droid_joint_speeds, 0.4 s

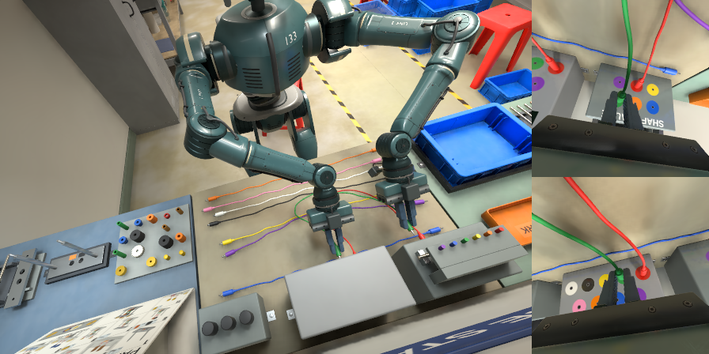R joints 94 2 -121 77 -130 58 -79, 607 19 862, 69 -2 -72, 3 100 1, 12. L joints 101 40 -122 99 -135 50 -95, 610 208 905, 70 2 -72, -2 100 1, 12. Torso joints 369. Base. Camera 781 -130 1538, -57 3 -82, 25 96 -14

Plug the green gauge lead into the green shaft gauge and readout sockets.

[-0.04, -0.03, -0.01, -0.14, 0.02, -0.09, -0.10, 1.00, -0.04, -0.04, 0.00, -0.13, 0.04, -0.10, -0.08, 1.00, 0.000, 0.000, 0.000, 0.000]
